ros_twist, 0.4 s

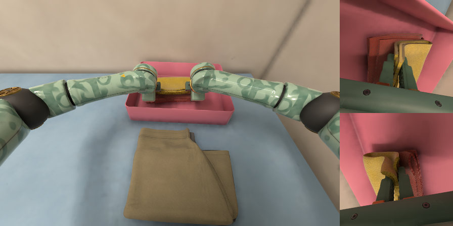R 664 -107 63, 63 -1 -78, -78 -2 -63, 10. L 666 81 59, 63 2 -78, 78 1 63, 11. Base. Head 0 50. Camera 178 0 486, 64 0 -77, 0 -100 0

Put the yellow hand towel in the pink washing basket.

right_twist: {linear: {x: -0.002, y: 0.001, z: -0.003}, angular: {x: -0.01, y: 0.01, z: -0.01}}
right_gripper: {position: 0.005}
left_twist: {linear: {x: -0.002, y: -0.001, z: -0.003}, angular: {x: 0.01, y: 0.02, z: 0.00}}
left_gripper: {position: 0.006}
cmd_vel: {linear: {x: 0.000, y: 0.000}, angular: {z: 0.000}}
head: {pan: 0.00, tilt: 0.00}
